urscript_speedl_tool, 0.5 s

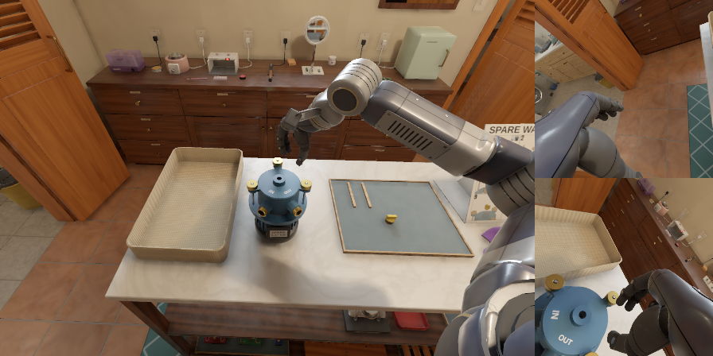R 64 379 465, 0 100 0, -56 0 83, 36, tips 15 21 125, 24 72 125, 6 72 125, -10 40 66, -21 39 59. L -493 329 180, 0 100 0, 53 1 -85, 96, tips 15 12 123, 21 -106 124, 4 -106 125, -13 -107 122, -28 -104 102. Base. Head -12 45. Camera 637, 0 70 71, 100 -1 0

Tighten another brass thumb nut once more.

speedl(in_tool([0.003, -0.095, 0.011, 0.00, 0.00, -1.45]), a=5) # right
rq_move(160) # right
set_thumb([0.000, 0.000, 0.000]) # right
set_index([0.000, 0.000, 0.000]) # right
set_middle([0.000, 0.000, 0.000]) # right
set_ring([0.000, 0.000, 0.000]) # right
set_little([0.000, 0.000, 0.000]) # right
speedl(in_tool([0.000, 0.000, 0.000, 0.00, 0.00, 0.00]), a=5) # left
rq_move(0) # left
set_thumb([0.000, 0.000, 0.000]) # left
set_index([0.000, 0.000, 0.000]) # left
set_middle([0.000, 0.000, 0.000]) # left
set_ring([0.000, 0.000, 0.000]) # left
set_little([0.000, 0.000, 0.000]) # left
set_base([0.000, 0.000, 0.000])
set_head([0.00, 0.00])
